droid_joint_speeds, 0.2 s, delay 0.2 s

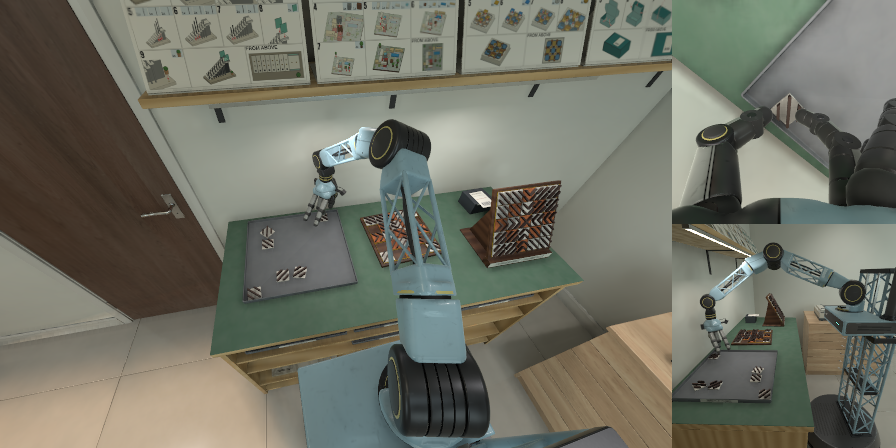R joints 15 63 29 71 -32 55 -111, 890 9 82, -1 0 -100, -65 76 1, 30, tips 0 -28 176, 30 125 157, 0 26 178, -30 125 157. Torso joints 650. Base. Head -14 47. Camera 18 184 921, 66 -17 -73, -24 -97 0

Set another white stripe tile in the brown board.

[-0.06, 0.03, -0.04, -0.02, -0.02, -0.04, 0.09, 0.80, 0.000, 0.000, 0.000, 0.000, 0.000, 0.000, 0.000, 0.000, 0.000, 0.000, 0.000, 0.000, 0.000, 0.000, 0.000, 0.00, 0.00, 0.00]
